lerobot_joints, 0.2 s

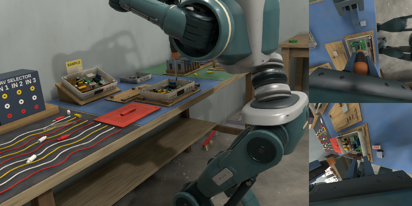R joints 92 80 -97 127 -60 57 -144, 344 -187 118, 0 67 -75, -1 -75 -67, 20. L joints 111 0 -91 91 -69 89 -24, 350 -92 202, -1 0 -100, -91 42 1, 29. Torso joints 291. Base. Camera -381 975 376, 60 -74 -31, -79 -61 -8
{"right_j1.pos": 91.8, "right_j2.pos": 79.7, "right_j3.pos": -97.2, "right_j4.pos": 126.6, "right_j5.pos": -60.2, "right_j6.pos": 57.0, "right_j7.pos": -143.7, "right_grip.pos": 18, "left_j1.pos": 111.0, "left_j2.pos": -0.2, "left_j3.pos": -90.7, "left_j4.pos": 91.4, "left_j5.pos": -68.5, "left_j6.pos": 88.8, "left_j7.pos": -23.9, "left_grip.pos": 26, "t1.pos": 291.3, "forward.pos": 0.0, "left.pos": 0.0, "turn_left.pos": 0.0}

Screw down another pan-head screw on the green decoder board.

{"right_j1.pos": 91.8, "right_j2.pos": 79.7, "right_j3.pos": -97.2, "right_j4.pos": 126.6, "right_j5.pos": -60.2, "right_j6.pos": 57.0, "right_j7.pos": -143.7, "right_grip.pos": 18, "left_j1.pos": 113.8, "left_j2.pos": -0.9, "left_j3.pos": -93.6, "left_j4.pos": 90.5, "left_j5.pos": -65.7, "left_j6.pos": 86.4, "left_j7.pos": 0.1, "left_grip.pos": 0, "t1.pos": 291.0, "forward.pos": -0.1, "left.pos": 0.0, "turn_left.pos": 0.0}
